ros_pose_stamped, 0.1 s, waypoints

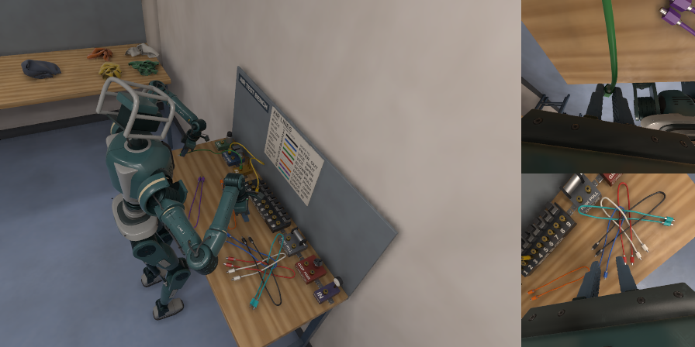R 336 -380 288, 26 -16 -95, -54 -84 0, 27. L 293 238 139, -38 16 -91, -37 -93 -1, 16. Base. Camera -138 -1034 1344, 44 56 -70, 85 -50 13
right_pose: {position: {x: 0.3365, y: -0.3802, z: 0.2880}, orientation: {x: 0.949, y: -0.275, z: 0.147, w: 0.044}}
right_gripper: {position: 0.0268}
left_pose: {position: {x: 0.2926, y: 0.2380, z: 0.1388}, orientation: {x: -0.959, y: 0.185, z: 0.208, w: 0.044}}
left_gripper: {position: 0.0158}
base: {forward: 0.0000, left: 0.0000, turn_left: 0.000}

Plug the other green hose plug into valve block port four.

right_pose: {position: {x: 0.3366, y: -0.3801, z: 0.2883}, orientation: {x: 0.950, y: -0.271, z: 0.147, w: 0.043}}
left_pose: {position: {x: 0.3075, y: 0.1879, z: 0.1586}, orientation: {x: -0.973, y: 0.183, z: 0.140, w: 0.028}}
left_gripper: {position: 0.0000}
base: {forward: 0.0000, left: -0.0003, turn_left: 0.000}
